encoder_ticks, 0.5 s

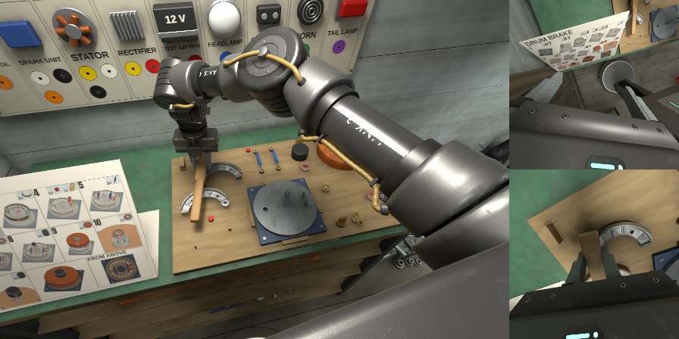R joints 94 -10 -126 49 -63 27 -9, 626 -26 76, 0 0 -100, -28 -96 0, 29. L joints 0 138 35 118 -66 54 120, 371 344 496, 16 -15 -97, -55 -84 4, 110. Torso joints 738. Base. Head -18 50. Camera 122 -22 629, 61 -20 -77, -31 -95 0
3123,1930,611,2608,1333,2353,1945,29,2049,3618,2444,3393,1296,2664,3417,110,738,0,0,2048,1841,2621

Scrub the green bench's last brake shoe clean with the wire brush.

3137,2049,632,2723,1344,2300,1925,0,2048,3620,2446,3393,1297,2665,3420,110,738,0,0,2048,1842,2621
